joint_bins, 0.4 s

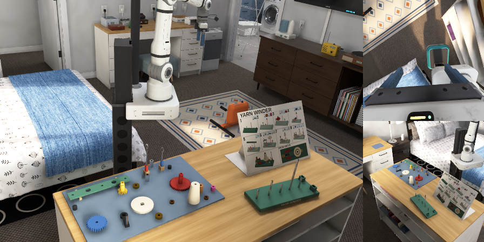R joints -45 -2 111 0 72 45, 333 271 1262, 0 0 -100, 0 -100 0, 110. Torso joints 594. Base. Camera -139 -1795 1811, 17 87 -47, 99 -15 8

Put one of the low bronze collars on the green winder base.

128 128 128 128 128 128 255 128 144 127 88
